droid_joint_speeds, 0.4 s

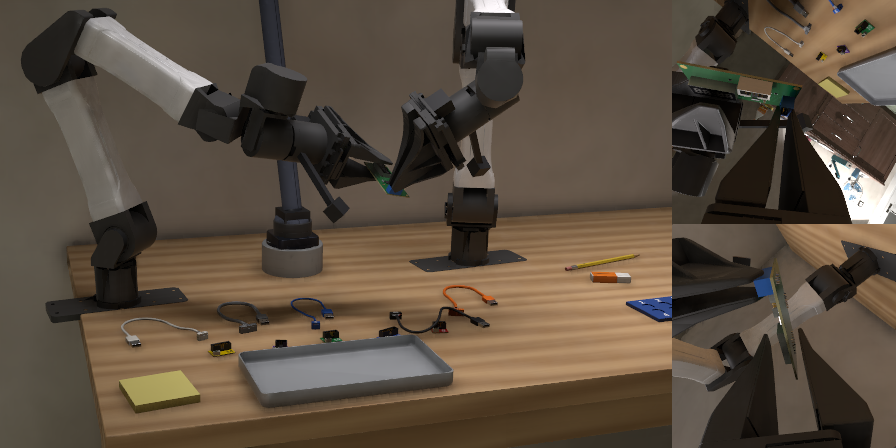R joints 49 -22 140 -11 40 -78, 225 45 211, -18 96 -20, -39 -25 -88, 24. L joints 28 2 95 64 36 -37, 276 47 201, -21 -80 -56, 91 5 -42, 8. Camera 1472 -577 501, -88 39 -26, 40 92 2

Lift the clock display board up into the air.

[0.00, 0.01, 0.01, 0.00, -0.01, 0.00, 1.00, -0.01, 0.00, 0.00, 0.00, 0.00, -0.01, 0.56]
